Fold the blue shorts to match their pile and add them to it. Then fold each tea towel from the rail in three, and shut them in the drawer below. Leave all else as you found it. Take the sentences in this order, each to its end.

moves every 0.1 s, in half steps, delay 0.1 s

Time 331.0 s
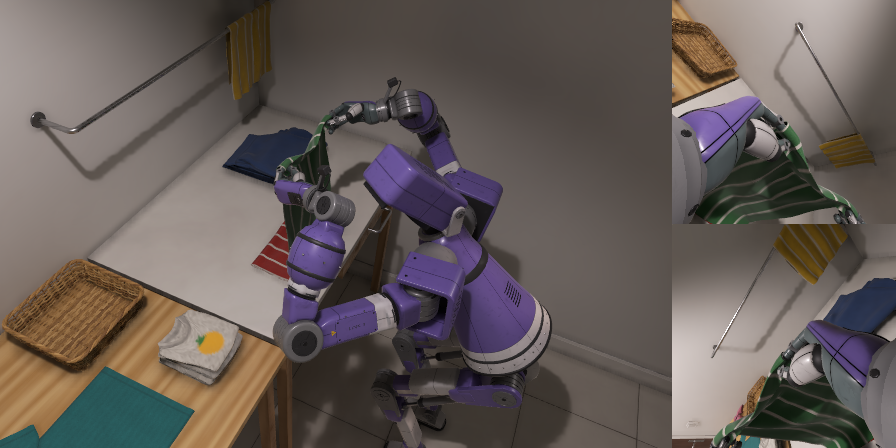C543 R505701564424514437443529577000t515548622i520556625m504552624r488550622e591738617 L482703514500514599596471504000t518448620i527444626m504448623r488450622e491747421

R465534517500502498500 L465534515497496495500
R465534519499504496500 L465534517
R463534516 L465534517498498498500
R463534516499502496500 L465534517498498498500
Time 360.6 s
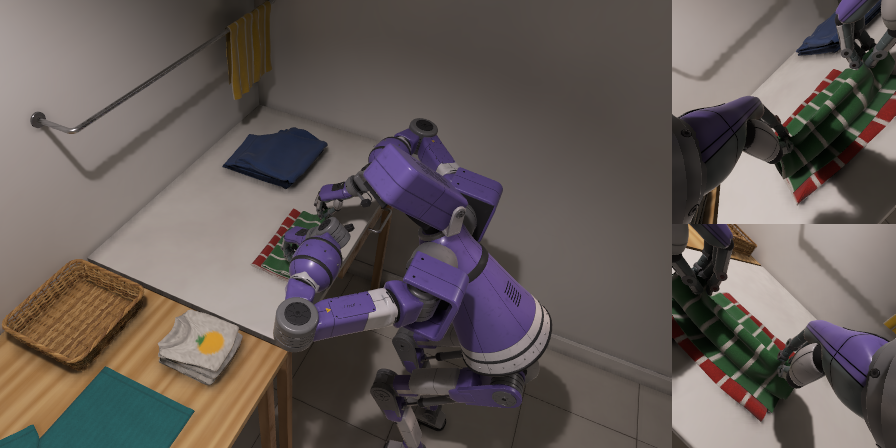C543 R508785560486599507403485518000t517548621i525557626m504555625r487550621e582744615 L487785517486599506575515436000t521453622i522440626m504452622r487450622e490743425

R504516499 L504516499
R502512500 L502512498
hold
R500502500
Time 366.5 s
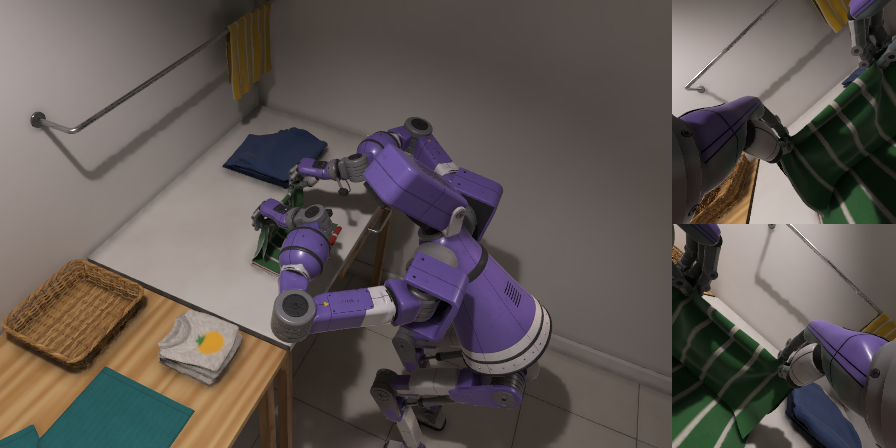C543 R484765572455587522415451520000t517548621i525557626m504555625r487550621e578741614 L463765528455587521569549447000t521453622i522440627m504453622r487451622e488741430

R524506488501496496500 L524506488496504497500
R524508490501496496500 L524508488496504497500
R524510490499496494500 L524510490496504497500
R524512490499496494500 L524512490495504495500
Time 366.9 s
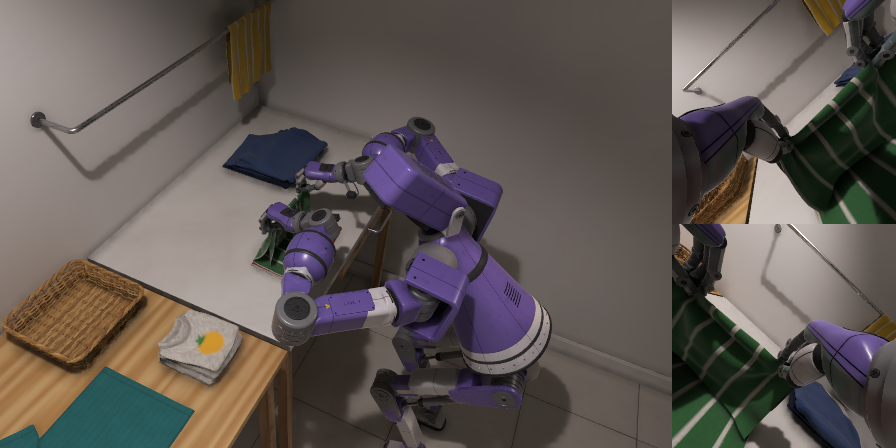C543 R489766569456587521414452517000t517548621i525557626m504555625r487550621e580741614 L468766526456588521568547444000t521453622i522440627m504453622r487451622e489740427

R522514489499496494500 L522512489495504495500
R522514489499496492500e508492501 L522514491495504495500
R520512491499496492500 L520514491497504495500
R511508496 L511510494497502495500
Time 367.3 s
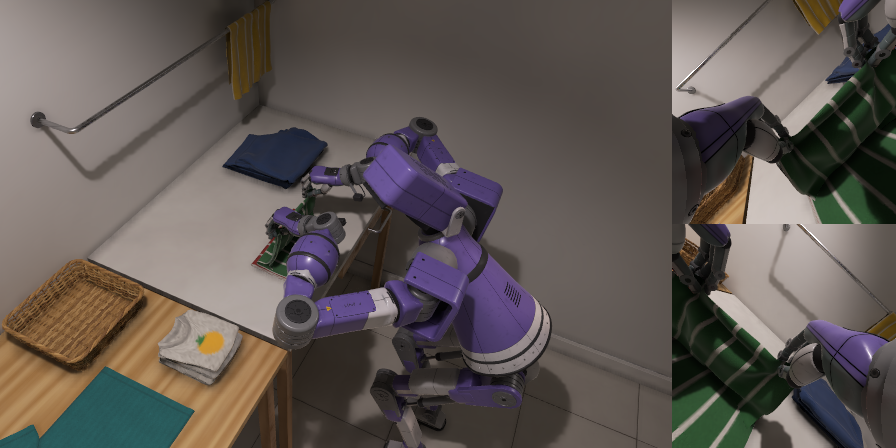C543 R494769567460589519411457515000t517548621i525557626m504555625r487550621e582741615 L473769524459589519567543440000t521453622i522440627m504453622r487451622e490740426

R504504499
L500500500
R500500500
hold
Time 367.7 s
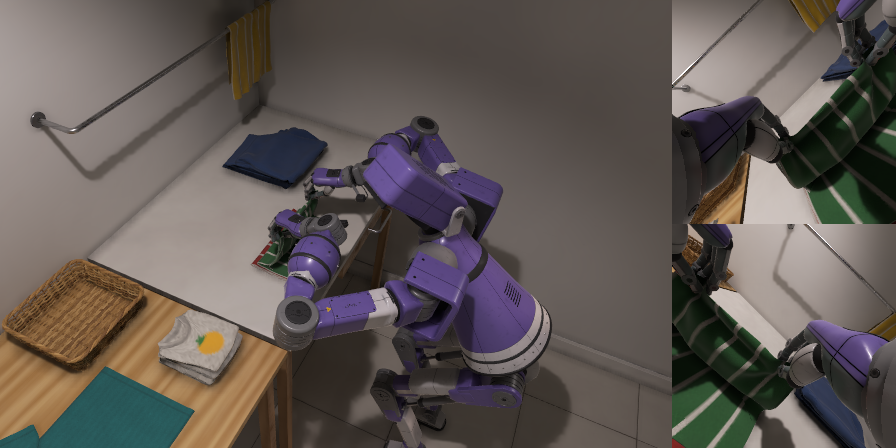C543 R496770566461590519410459514000t517548621i525557626m504555625r487550621e583741615 L475770523461591518568541439000t521453622i522440627m504453622r487451622e490740425

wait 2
R507508495498498498500 L507506497498500498500
R515514492497498493500 L515514492497502495500
R519520493497498491500 L520520491497504493500
R517520493497498491500 L517522493495504493500
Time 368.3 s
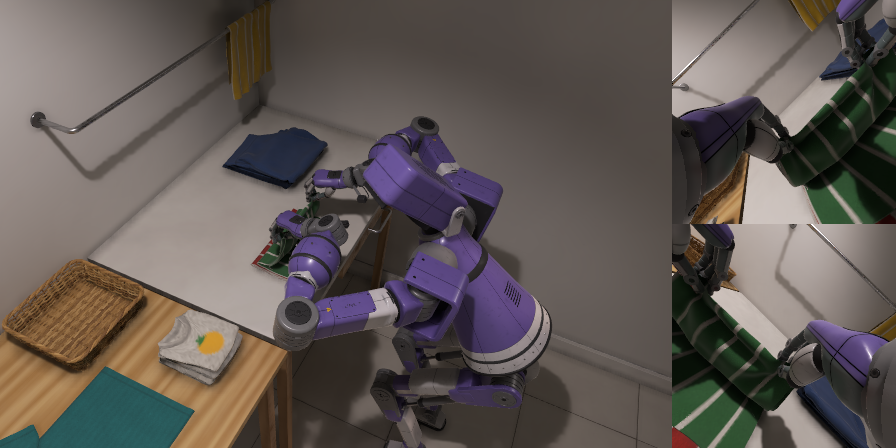C543 R498772566463591518409461514000t517548621i525557626m504555625r487550621e583741615 L476772522463591517568539438000t521453622i522440627m504453622r487451622e490741425

R516522490497498491500 L515522492495502491500
R515522492497498491500 L515522494495502491500
R513522494497498493500 L515522494497502493500e502500500
R513522494497498493500 L513524494497500493500
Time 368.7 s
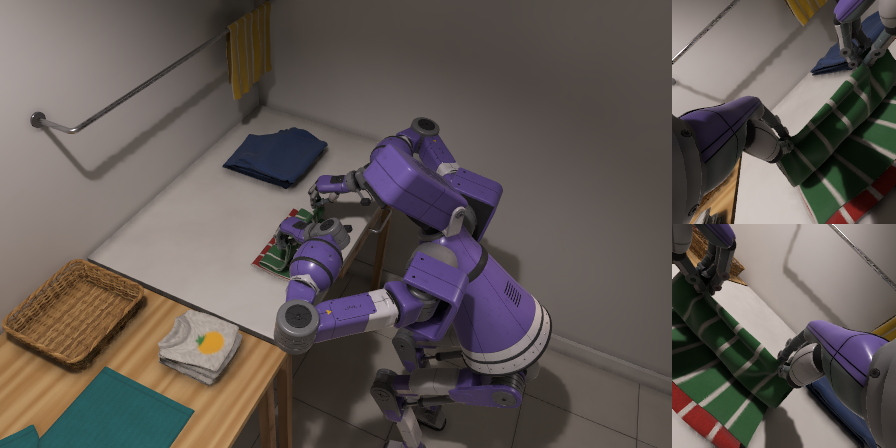C543 R501776564469594515407467513000t517548621i525557626m504555625r487550621e584742616 L480776520469594515569533436000t521453622i522440627m504453622r487451622e490742424

R511524494497500493500 L511524494497500493500
R511526496497500493500 L511524494497500493500
R509524495 L509524495497500495500
R509522497499500496500 L509522497497500495500
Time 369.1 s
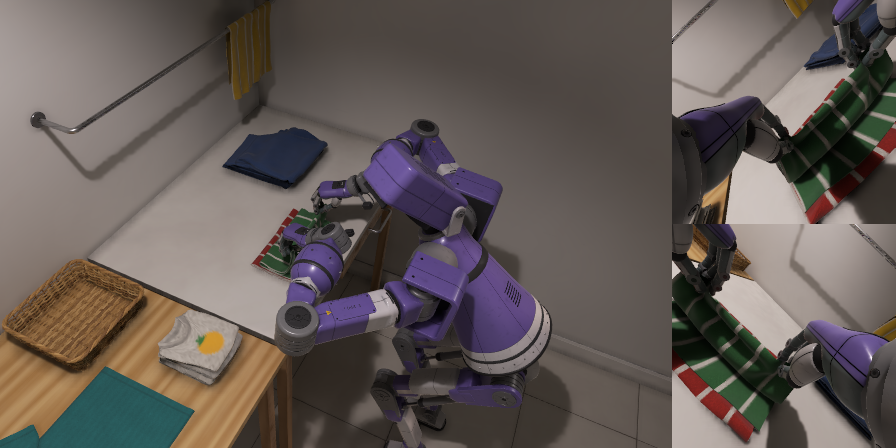C543 R504781562473595513405471513000t517548621i525557626m504555625r487550621e584744616 L483781519473595513570529435000t521453622i522440627m504453622r487451622e491743424

R507520497499500494500 L507520497497500495500
R504518499499500496500 L505518497499500496500
R502514498498500498500 L502514498
R502510498498500498500 L502510500500500498500
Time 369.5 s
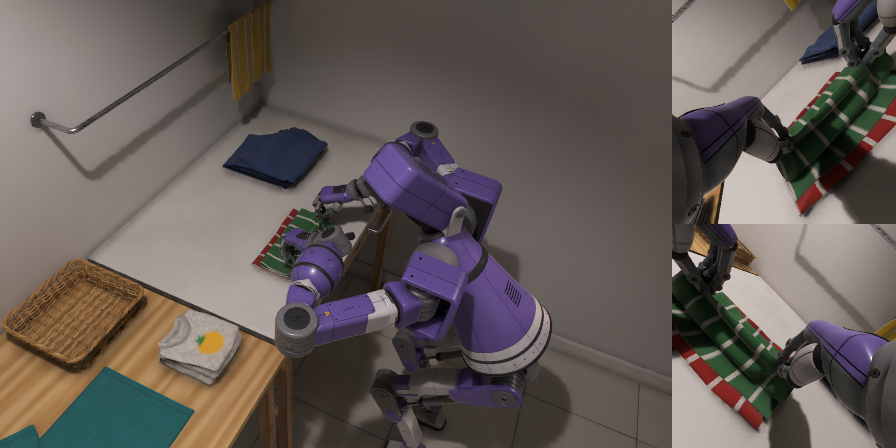C543 R505786562476596512404474513000t517548621i525557626m504555625r487550621e584746616 L485786518476596511571525434000t521453622i522440626m504453622r487451622e490745424

hold
hold
hold
Rt502521489i495480492m501491496r500501500 Lt499476487i498524490m501502499r500499500
Rt501508497i496488496m501496498r500504500 L502498498t497489495i498516494m500497501r500496500
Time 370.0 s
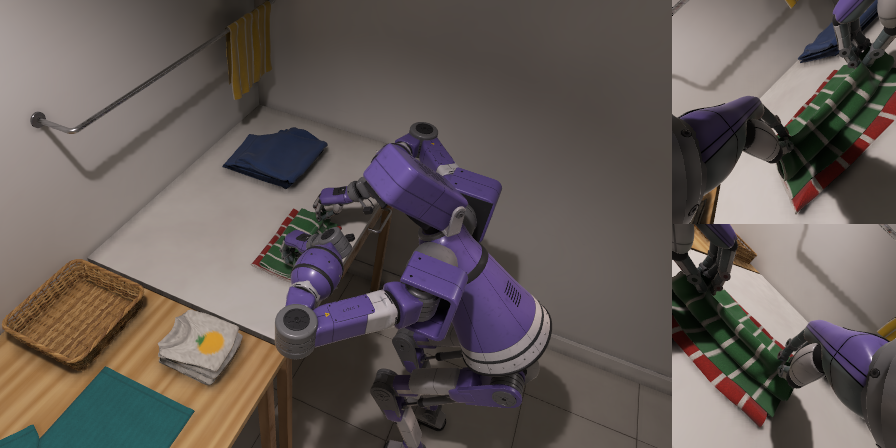C543 R506787562477597511404475513000t516548621i524557626m504555625r487550621e584747616 L485787518477597511571525434000t520453622i522440626m504453622r487451622e490746424

R502500500t500492503i497498499m500502500r500508500 Lt496506501i501505498m500490503r500492500
Rt500488503i499500499m500503500 Lt495511503i502503499r500492500
R502498500t499483503i499503499m500506500r500508500 L500500498t494517503i501499499m500486503r500492500
Rt500489502i500502500m500503501r500503500 L502500498498502500500t496512502i501499499m500492502r500496500
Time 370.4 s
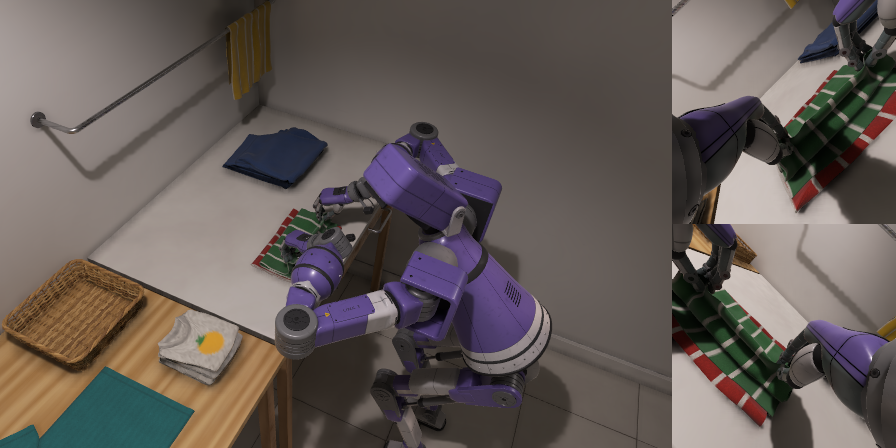C543 R506787562477597511404475513000t515542623i521557625m504557625r487557621e584747616 L485787518477597511571525434000t518458623i521442626m504445624r487444622e490746424

Rt500492501i500506500m500506500r500506500 Lt499508501i501494500m500493501r500493500
R500500498t500498500i500503500m500503500r500503500 L502498500t500501500i500497500m500499500r500497500
Rt500496500i500506500m500505500r500506500 Lt501503500i500494501m500496500r500494500
R502498498t500499500i500502500m500502500r500502500 L502498498t501501499i500498500m500499499r500498500
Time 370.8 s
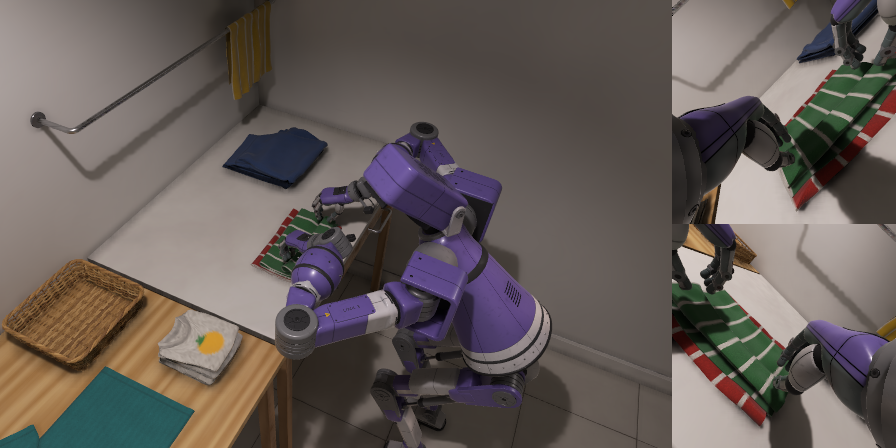C543 R506787562477597511404475513018t515530625i521563625m504563625r487563621e584747616 L486787518477597511571524434018t514470625i521438625m504436626r487437622e490745423

R504494499498500498500t500497500i500503500m500503500r500504500 L505494497498500498500t500504500i500496500m500497500r500496500
R507488497497500495500r500502500 L507488497499498496500t500502500i500498500m500499500r500498500
R507486497495502493500t500497500i500503500m500503500r500503500e500482500 L507486497497498493500t500503500i500497500m500497500r500497500
R507486497495502493500e500480500 L507486497497498491500t500502500e502478502
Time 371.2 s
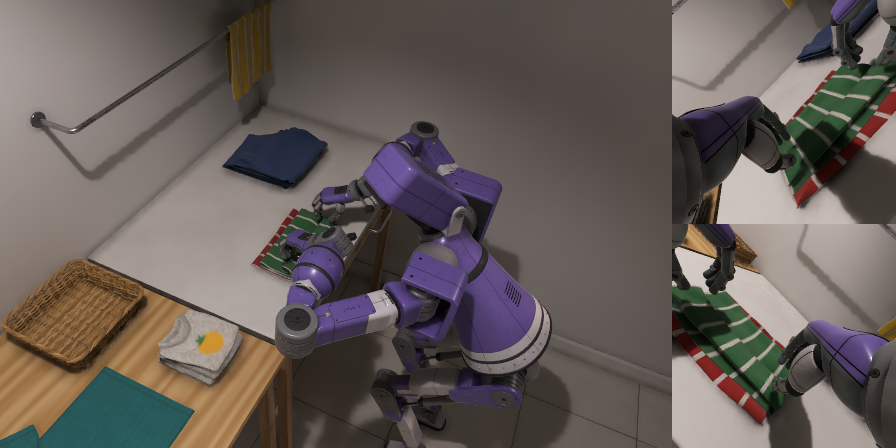C543 R507785561478597510404477514024t515527624i521566625m504566625r487567621e584746616 L486785517478597510571523434024t515473624i521434625m504434625r487433622e490745423

R507486497497502493500t500498500i500502500m500502500r500502500 L507484497497498491500t500503500i500498500m500497500r500498500e501480504
R507484497497502493500t500498500i500502500m500502500r500502500 L507482497497498493500i500498500r500498500
R504478501497502493500t500498500 L502478498497498493500t500502500
R500470502495504493500t500498500i500502500m500502500r500502500 L498472500497496493500t500502500i500498500m500498500r500498500
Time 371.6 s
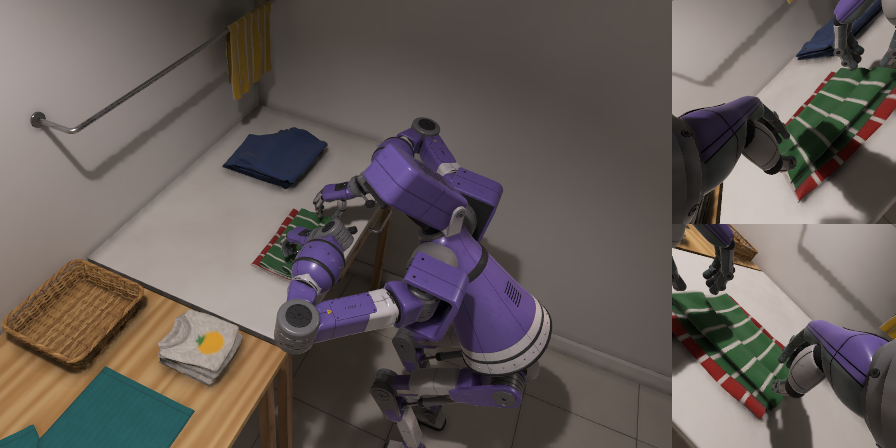C543 R509782560484598507403483516030t515525624i521569625m504569625r487570621e584741616 L488782516484598507574517434030t515476624i521431625m504431625r487430622e491740424

R498466502495504493500t500498500 L496468499497496491500
R497466504497504491500t500498500i500502500m500502500 L496466499497496491500t500502500i500498500m500498500r500498500
R499466504497504491500r500501500 L496466499497496493500
R500470502495506493500 L498470500497496493500
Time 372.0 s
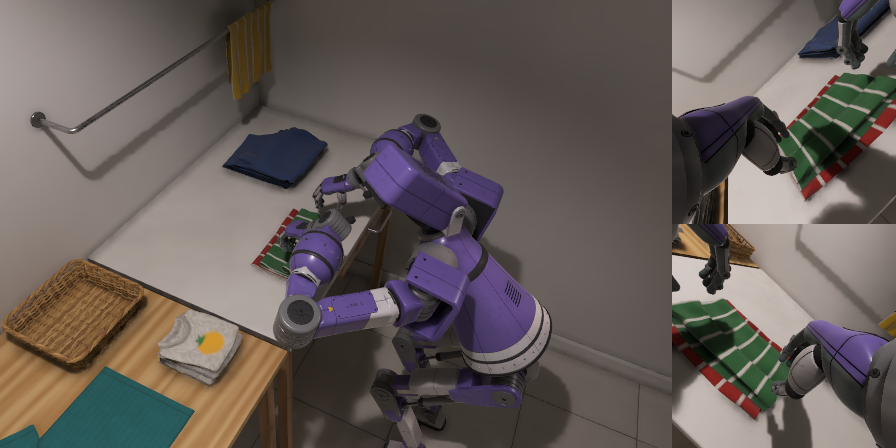C543 R509775561490599505403489519034t515523624i521571625m504572625r487572621e583737615 L488775516490599505576511436034t515478624i521429625m504428625r487428622e491736425

R500482502 L498482500
hold
R498498500
L500500500
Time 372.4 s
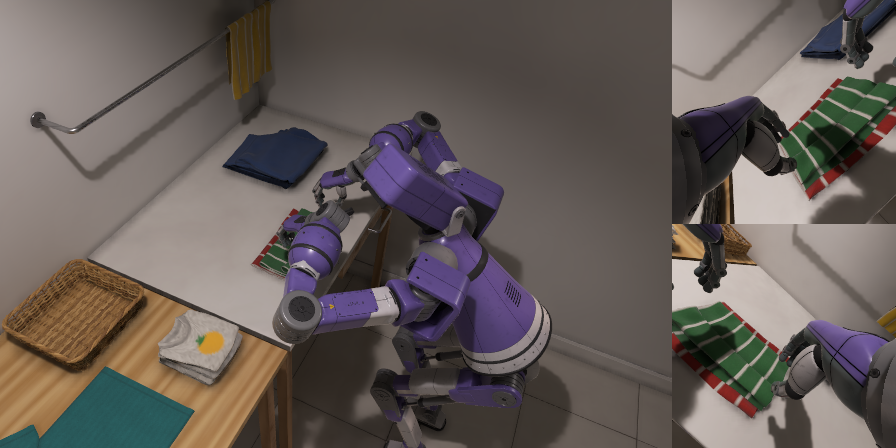C543 R509772561492600503403491522035t515522624i521572625m504572625r487572621e582736614 L487772516492600504578509437035t515478624i521428625m504428625r487428622e491735426

R500500500
R498502502500500498500 L498502502498498498500
R495506503i500499500m500499500 L493506503
R491510505499502496500 L489510506499498496500
R487512506497502495500r500499500 L487512508497498495500t500499500r500501500
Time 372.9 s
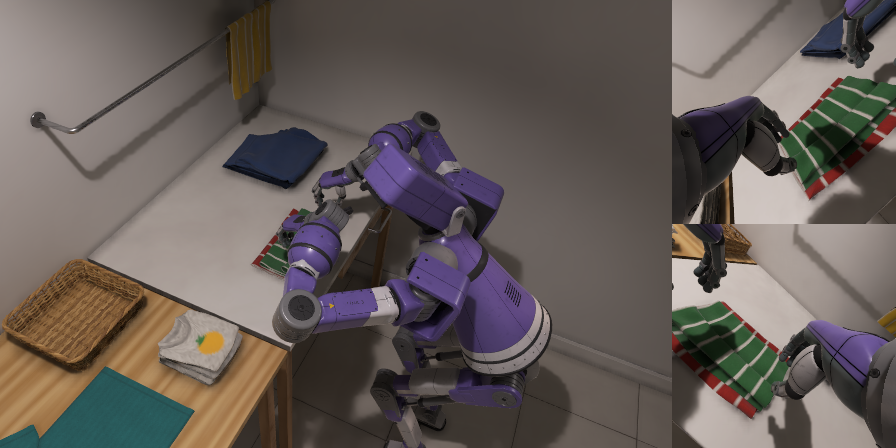C543 R508772561493600503403492522035t515522624i521572625m504572625r487572621e582736614 L487772516493600503578507438035t515478624i521428625m504428625r487428622e490735426

R485514506497502493500 L484514510497498493500i500501500m500501500
R485518508497504491500t500501500 L484518512497496493500e494502511
R485520508497504491500 L482520511497496491500e496500515
R485520508495504491500r500499500 L484520512495496491500r500501500
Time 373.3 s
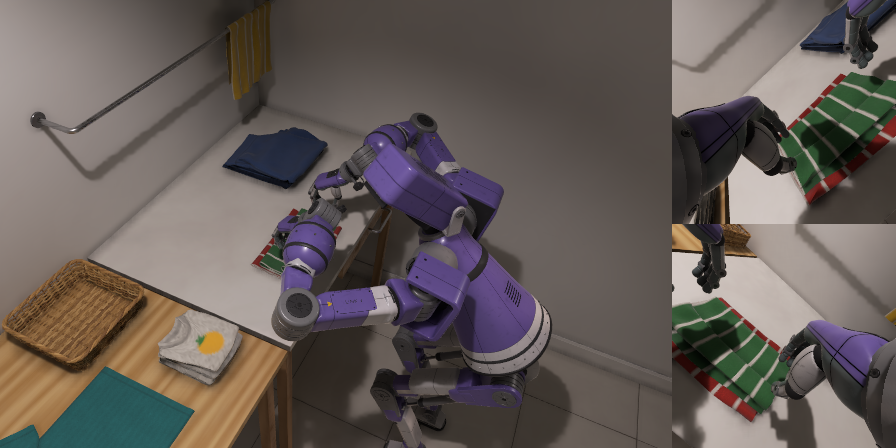C543 R505776563499600501403498524034t515522624i521571625m504571625r487572621e579738614 L484776518498600500580502440033t515477624i521429625m504429625r487428622e489736429

R487522506495504491500i500499500m500499500 L484522510495496491500i500501500m500501500
R487522504497504491500i500501500m501500500 L486522510495496491500i499500500
R489524504497504491500t501505499i500498500m500499500 L489522508497496491500t501495500i500502500m500501500
R489524504495504491500t500501500i500501500r500499500e490500496 L491524507497496491500t500499500i500501500r500501500
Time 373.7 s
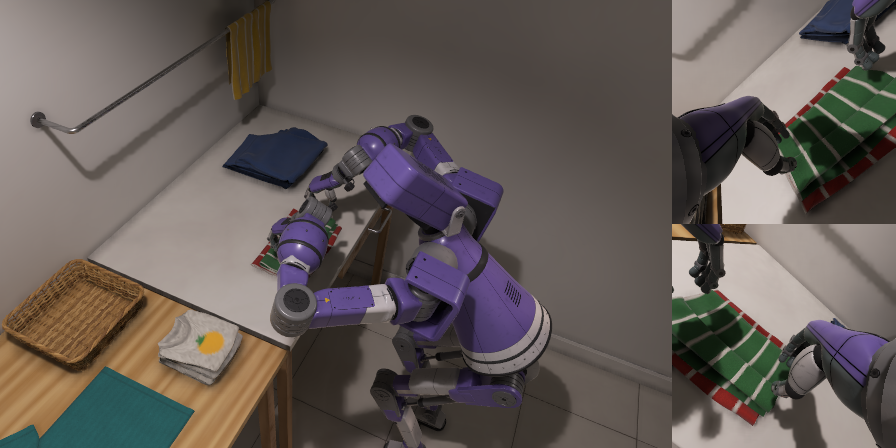C543 R503780564504600499404505526033t515523624i521571625m504571625r487571621e577739613 L481780520504600497581495442032t515477624i521430625m504430625r487429622e488737432

R492524501495502491500t500504500i500497500m500499500e490500496 L493524505495496491500t500496500i500503500m500502500
R494522501497502491500t500499500i500499500 L495524505495496491500t500501500i499500500m500501500
R496524501497502493500t500499500 L497524504497496493500i500499500
R498522500498502498500 L498524502t500502500i500499500m500499500
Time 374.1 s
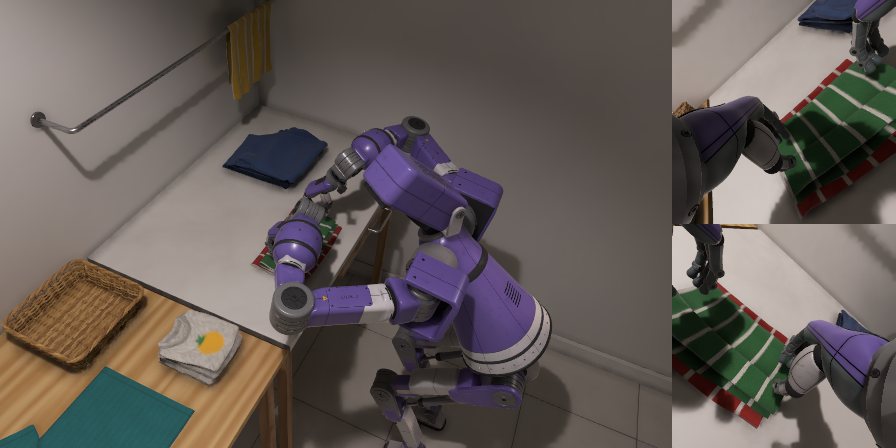C543 R501785564511599496405512528028t515526624i521569625m504570625r487570621e574740612 L480785521511599494582488445027t515474624i521432625m504431625r487430622e487740435

R500524498 L500524500
R502524498 L500524500500500500500
R502522500 L502522500
R502518500 L502518498
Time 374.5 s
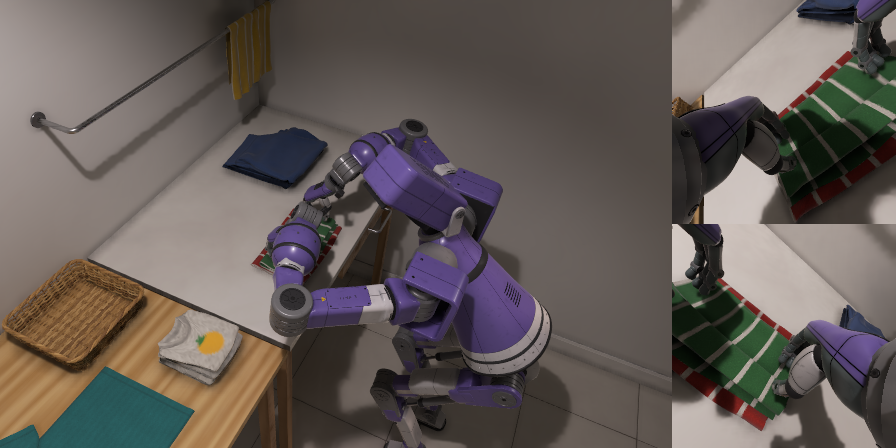C543 R501790564512599495405513529030t515525624i521569625m504570625r487570621e574743612 L479791522513599494583486446030t515476624i521431625m504430625r487430622e487743435

R502514500 L502512498
R502510498 L500510498
R500504500
L500502500
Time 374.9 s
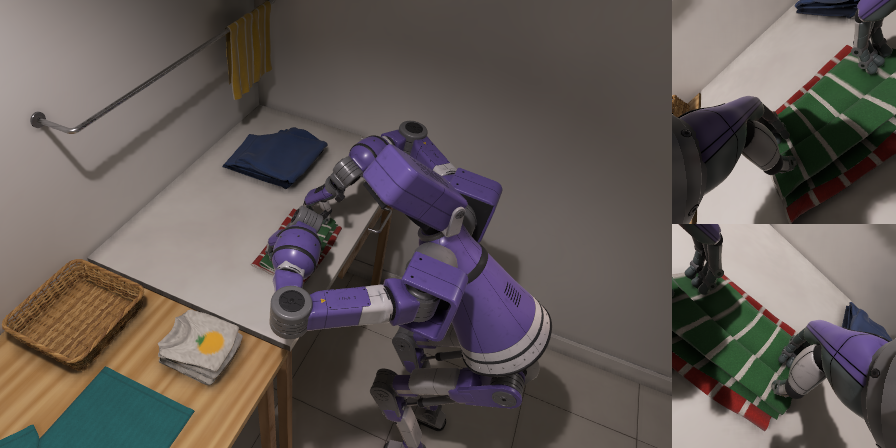C543 R502793564512599495405513529030t515525624i521569625m504570625r487570621e574744612 L480793521512599494583486446030t515476624i521431625m504430625r487430622e487744435

hold
R500500500
Rt500501500i500499500m500498500r500499500 Lr500502500
R502502498501500504500t501505499i500497499r500495500 L502500500501500504500t500495499i500503499m500502499r500506500
R505504497503502509500t501513497i500493498m500496499r500495500 L504502499505500509500t500498500i500502500m500502500r500502500e503496496
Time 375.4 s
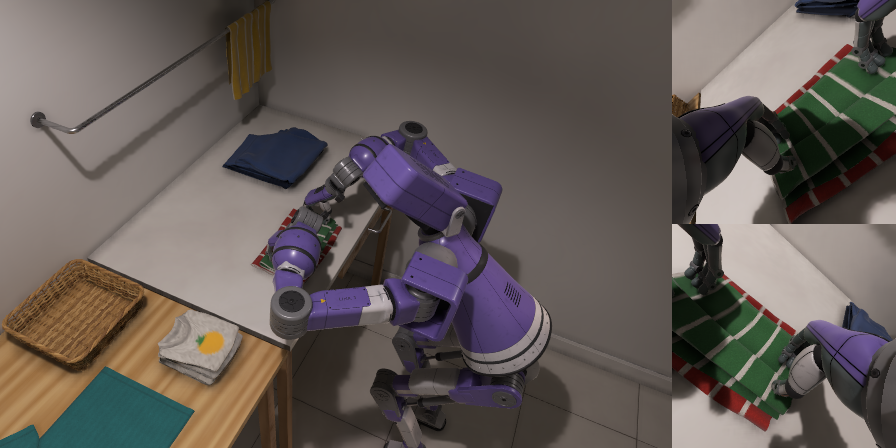C543 R502793564511599495405512529027t515526624i521568625m504568625r487568621e574744613 L480793522511599494583487445029t515475624i521431625m504431625r487433622e487744435

R505504497503502509500t502521494i500488497m500494498r500495500 L504504499504500511500t500496500i500502500m500501500r500503500
R504504499505500509500t502524491i499486496m500493497 L504504499505500509500t501488497i500506499m500503499r500502500
Rt502521491i499487496m500492497r500497500 L504504499503500505500t500498500i500503500m500504500r500501500
R502502498t501513495m500494499r500497500 Lt500495499i500503500m500502500r500503500
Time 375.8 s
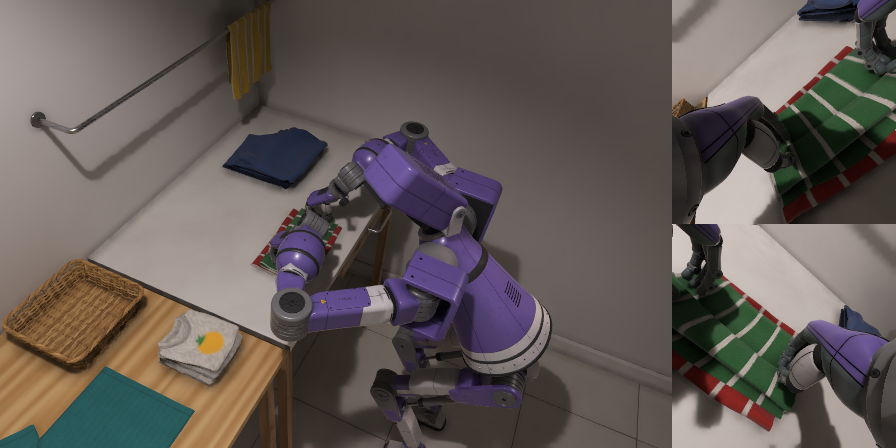C543 R502794564505600498405506530000t516548617i520557622m504560622r487563621e576745613 L481794521505600498584494445016t516466623i521437625m504434624r487436622e487744433

R502500498t501509497r500497500 L502500498t499504502i500499501m500500501r500502500
R502500498t499484506i501507502m500506503r500500501 Lt500501500i500501500m500501500r500503500
Rt499482507i501505503m500505503r500502500 L502500500t501489497i500507498m500505499r500503500
Lt500500501i500502500m500503500r500499500
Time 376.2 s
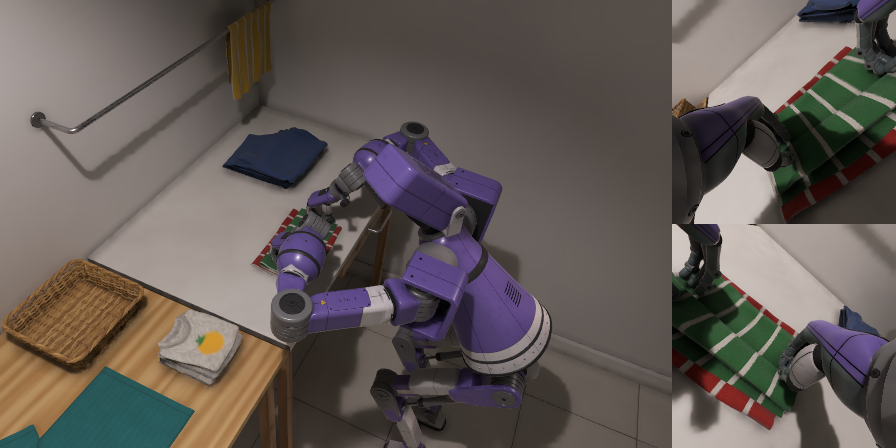C543 R503794563505600498405506530008t515538622i521562624m504562624r487562622e576745613 L481794521505600498584494445013t515466623i521438625m504436625r487439622e487744433

Rt500491503 L500500500t500495499i500503499m500501499r500502500
Rt500494501 Lt501494498i500504499m500502499r500503500
Rt500499500i500498500 Lt500503501i500498501m500499501r500501500
R500498500t500508499i500494499m500495500r500496500 L500498500t499502502i500500501m500502501r500505500
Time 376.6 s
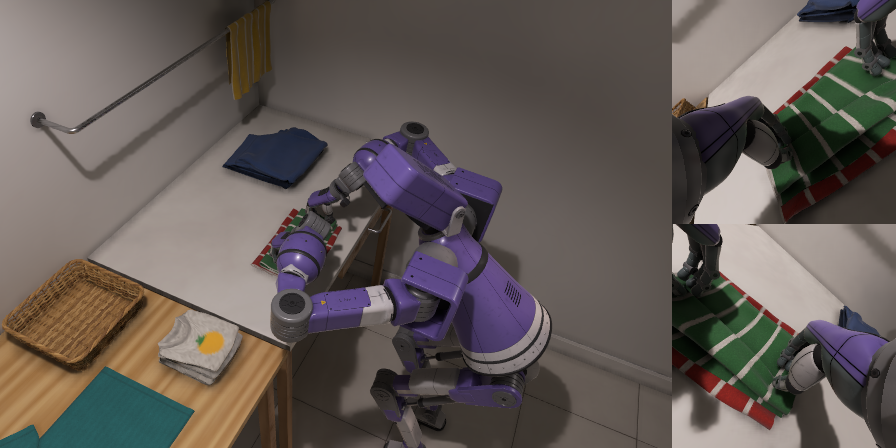C543 R503794563505600498405506530018t515529625i521562626m504562625r487563621e576745613 L481794521505600498583494445005t516460622i521442624m504439624r487441622e487744433

R500494500500500502500t500508499 L500494500i500501501m500503501r500506500
R498486502502500502500i500495500m500495500r500495500 L502486498502500502500t500497500i500504500m500505500
R498480502501500504500t500504500i500496500m500495500r500495500 L502480498501500504500t500496500i500504500m500505500r500506500
R498478502501500504500i500496500m500495500r500495500 L502478498501500504500t500496500i500504500m500505500r500506500
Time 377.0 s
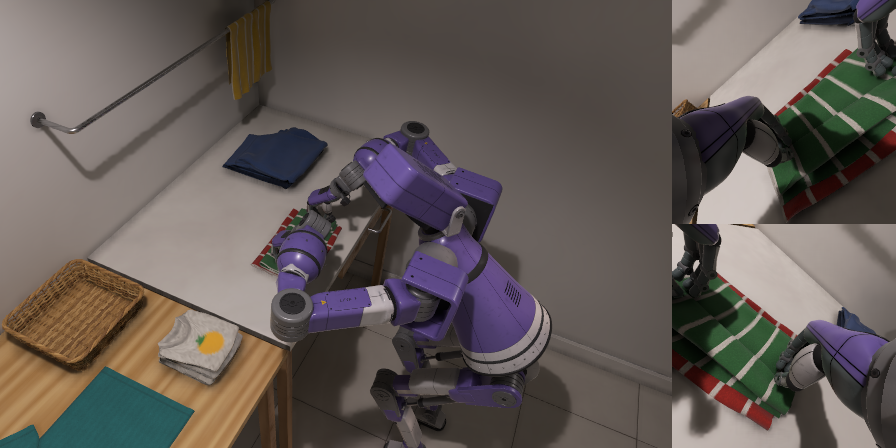C543 R502792564504600498405504530005t515537624i521556625m504557625r487558621e576744613 L481792521504600498584496445005t515462624i521443625m504442625r487447622e487744433

R498478502501500504500t500503500i500495500m500495500r500495500 L502478500501500504500t500497500i500504500m500505500r500506500
R498476502503500505500t500504500i500496500m500495500r500495500 L502476500503500507500t500496500i500504500m500505500
R498476500503500507500t500504500i500495499m500495500r500495500 L500476500503500507500t501493498i500504499m500502499r500498499
R496476501503498507500t501509497i499494498m500497499r500499500 L496478501503502507500t502479491i499512495m500506497
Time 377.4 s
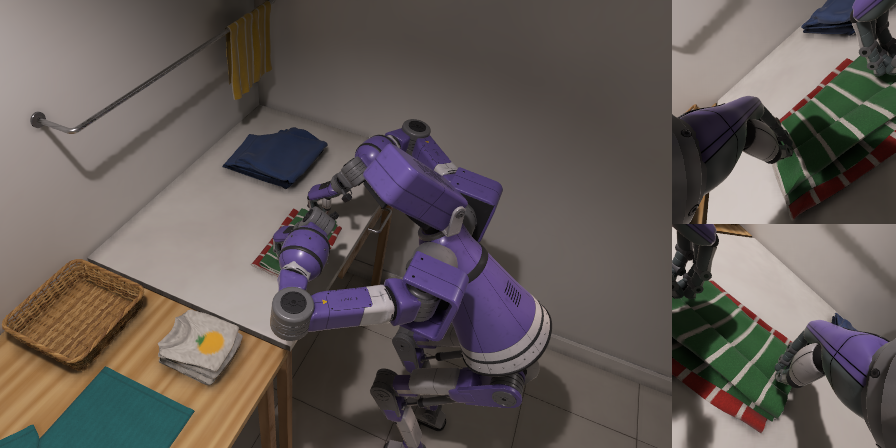C543 R502786564500600500405500530000t515541625i521551626m504550626r487551622e576742613 L481786521499600500584501445000t515458624i521447625m504449625r487452622e488741432

R493478503503498507500t502521491i498487495m500495497 L493478503503502507500t503477490i499513494m500506497
R491480505503498507500t501511496i499493498m500498498 L491478505503502507500t502488496i499508497m500503499
R489482506505498509500t501503499i500497499m500500499 L489480504503502507500t501499499i500503499m501500500
R489484506t501502500m501500500 L489484504503502507500t501500499i500502499m500499500
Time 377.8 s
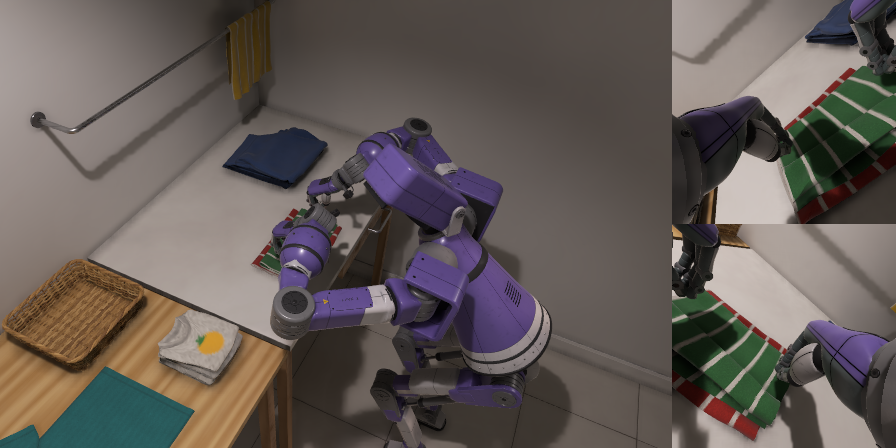C543 R500782565494600503404494528000t514543624i521551626m504549625r487551622e577741613 L479782522495600503583506444000t514456623i521447625m504449625r487450621e488740432

R493488503501500504500t501502499i500498499 L491490505
R496494501 L495494503502500502500t500498499
R498498502t501503499 Lm500501500
Rt501504499m499500500 L500500500i500502500
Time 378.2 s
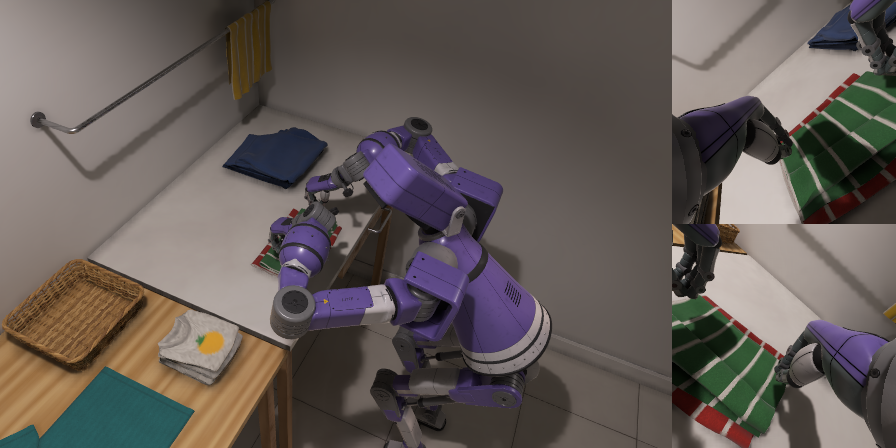C543 R498780565492600503404492528000t514540624i521549625m505549625r487551622e577741613 L478780523493600504582508444000t514457623i521447625m504449624r487450621e488740432

hold
Ri501501500
hold
Rt501503499i500502500 Li500502499
Ri500502500 Lt501497500
hold
Rt501504499
hold
hold
Lt501497499i499503499
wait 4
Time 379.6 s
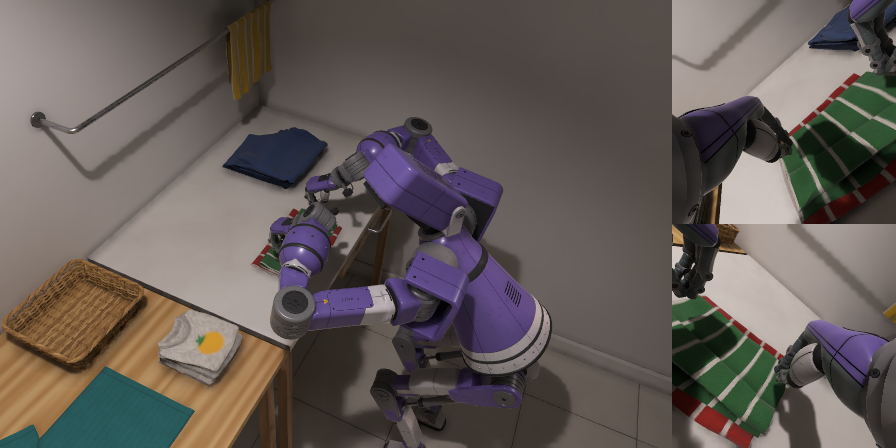C543 R498780565492600503404492528000t514540625i521549625m504549625r487551622e577741613 L478780523492600504582508444000t515457624i521447626m504449625r487450621e488740432

Li500503499
Rt500503498
hold
Rt500504498
Lt500498499
R502504498498500498500t501502500i501507502m500502500r500502500 L500504500498500498500t500500499i500501499m500498500r500498501
R505508497499500494500t501499500i501507501m500504500r500503500 L500508498497500495500t500503500i500499500m500497500r500496500
